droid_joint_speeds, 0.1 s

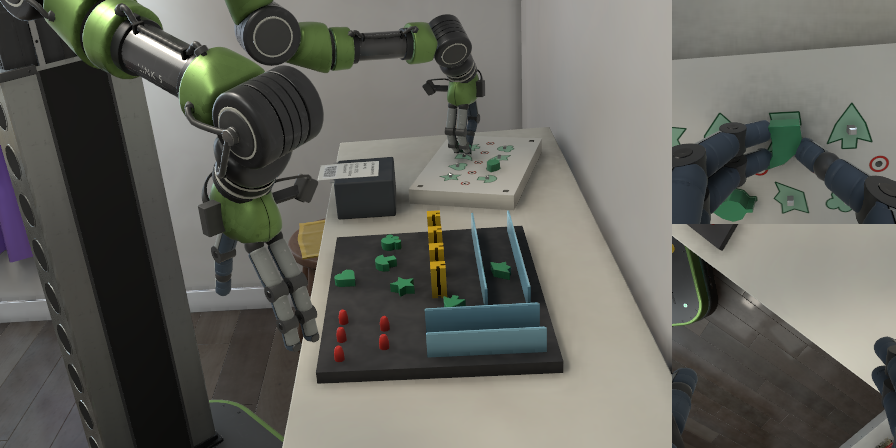R joints -8 58 17 6 -115 9, 665 -123 214, 0 0 -100, 100 0 0, 126, tips 0 -75 146, 12 74 147, -12 74 147. L joints 68 6 78 -29 -58 -128, 218 661 59, 1 -4 -100, -34 94 -4, 15, tips 0 16 144, 12 -17 146, -12 -15 146. Torso joints 784. Base. Camera 1334 -499 656, -73 53 -42, 63 77 -11

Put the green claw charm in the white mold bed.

[0.00, 0.01, -0.03, 0.00, 0.02, 0.00, 0.00, 0.000, 0.000, 0.000, 0.000, 0.000, 0.000, 0.000, 0.000, 0.000, 0.01, 0.02, -0.09, -0.02, 0.06, 0.03, 1.00, 0.000, 0.000, 0.000, 0.000, 0.000, 0.000, 0.000, 0.000, 0.000, 0.000, 0.000, 0.000, 0.00]
